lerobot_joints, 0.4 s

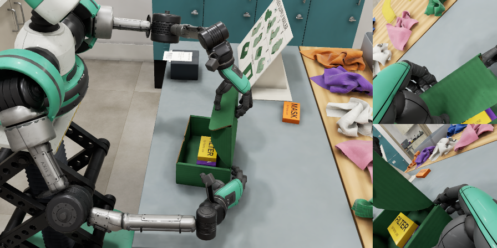R joints 30 25 -11 73 104 -71 -3, 533 -123 863, -35 90 -26, 93 36 0, 78, tips 15 0 124, 21 93 125, 4 93 125, -12 93 122, -28 95 107. L joints 88 16 -65 85 57 -97 54, 546 -14 1009, -23 2 -97, -97 10 23, 43, tips 16 -18 125, 21 -77 125, 4 -76 125, -12 -76 121, -27 -78 109. Torso joints 234. Base. Camera 499 -1046 1719, -5 80 -60, 100 8 2
{"right_j1.pos": 29.9, "right_j2.pos": 25.3, "right_j3.pos": -11.3, "right_j4.pos": 72.9, "right_j5.pos": 103.9, "right_j6.pos": -71.5, "right_j7.pos": -3.0, "right_grip.pos": 81, "right_thumb_x.pos": 15.3, "right_thumb_y.pos": 0.2, "right_thumb_z.pos": 124.2, "right_index_x.pos": 20.9, "right_index_y.pos": 93.1, "right_index_z.pos": 124.8, "right_middle_x.pos": 4.0, "right_middle_y.pos": 93.0, "right_middle_z.pos": 125.3, "right_ring_x.pos": -12.2, "right_ring_y.pos": 93.5, "right_ring_z.pos": 121.9, "right_little_x.pos": -27.5, "right_little_y.pos": 95.1, "right_little_z.pos": 107.0, "left_j1.pos": 87.5, "left_j2.pos": 16.0, "left_j3.pos": -65.3, "left_j4.pos": 85.4, "left_j5.pos": 57.3, "left_j6.pos": -97.3, "left_j7.pos": 54.4, "left_grip.pos": 45, "left_thumb_x.pos": 15.6, "left_thumb_y.pos": -18.1, "left_thumb_z.pos": 124.7, "left_index_x.pos": 21.4, "left_index_y.pos": -76.7, "left_index_z.pos": 125.2, "left_middle_x.pos": 4.1, "left_middle_y.pos": -76.5, "left_middle_z.pos": 125.3, "left_ring_x.pos": -12.4, "left_ring_y.pos": -76.4, "left_ring_z.pos": 121.5, "left_little_x.pos": -27.0, "left_little_y.pos": -78.1, "left_little_z.pos": 109.2, "t1.pos": 234.5, "forward.pos": 0.0, "left.pos": 0.0, "turn_left.pos": 0.0}

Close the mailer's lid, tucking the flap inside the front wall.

{"right_j1.pos": 30.1, "right_j2.pos": 25.2, "right_j3.pos": -11.4, "right_j4.pos": 72.6, "right_j5.pos": 103.9, "right_j6.pos": -71.5, "right_j7.pos": -3.0, "right_grip.pos": 81, "right_thumb_x.pos": 15.3, "right_thumb_y.pos": 0.0, "right_thumb_z.pos": 124.2, "right_index_x.pos": 20.9, "right_index_y.pos": 93.1, "right_index_z.pos": 125.8, "right_middle_x.pos": 4.0, "right_middle_y.pos": 93.1, "right_middle_z.pos": 125.3, "right_ring_x.pos": -12.1, "right_ring_y.pos": 93.6, "right_ring_z.pos": 121.8, "right_little_x.pos": -27.5, "right_little_y.pos": 94.9, "right_little_z.pos": 106.6, "left_j1.pos": 82.1, "left_j2.pos": 25.3, "left_j3.pos": -69.3, "left_j4.pos": 109.3, "left_j5.pos": 43.1, "left_j6.pos": -94.1, "left_j7.pos": 67.3, "left_grip.pos": 30, "left_thumb_x.pos": 14.8, "left_thumb_y.pos": -21.5, "left_thumb_z.pos": 124.3, "left_index_x.pos": 20.7, "left_index_y.pos": -75.4, "left_index_z.pos": 125.0, "left_middle_x.pos": 4.1, "left_middle_y.pos": -75.9, "left_middle_z.pos": 125.2, "left_ring_x.pos": -12.3, "left_ring_y.pos": -76.0, "left_ring_z.pos": 121.4, "left_little_x.pos": -27.1, "left_little_y.pos": -78.2, "left_little_z.pos": 109.2, "t1.pos": 234.3, "forward.pos": 0.0, "left.pos": 0.0, "turn_left.pos": 0.0}
